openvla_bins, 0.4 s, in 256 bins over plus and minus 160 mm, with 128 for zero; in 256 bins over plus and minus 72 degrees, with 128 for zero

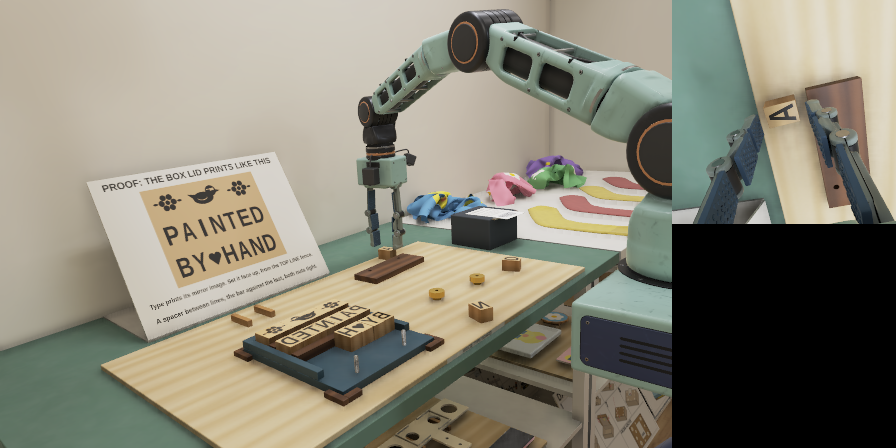R 113 31 1257, 8 97 23, 76 8 -64, 48. Base. Camera 379, -8 -97 -22

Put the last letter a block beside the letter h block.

129 136 130 128 128 128 54 128 128 128
